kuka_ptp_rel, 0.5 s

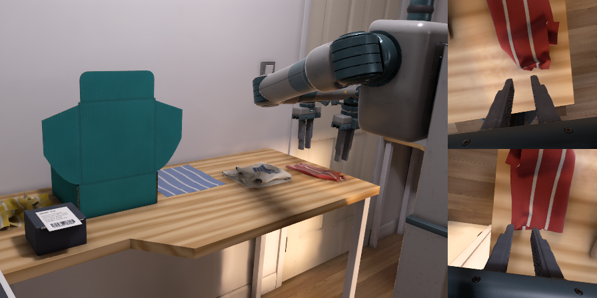R joints 97 41 -123 104 -89 62 -117, 569 -261 85, -5 0 -100, 4 100 0, 30. L joints 71 -13 -96 102 -111 95 111, 355 -208 101, 5 1 -100, -7 -100 -1, 30. Torso joints 806. Base. Camera -497 1156 547, 71 -65 -27, -66 -75 6

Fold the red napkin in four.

R: PTP_REL {A1 -0.21, A2 -0.16, A3 0.08, A4 -0.33, A5 0.12, A6 0.03, A7 -1.15}
L: PTP_REL {A1 -1.06, A2 -1.57, A3 -0.39, A4 -2.94, A5 -0.92, A6 -0.90, A7 0.94}
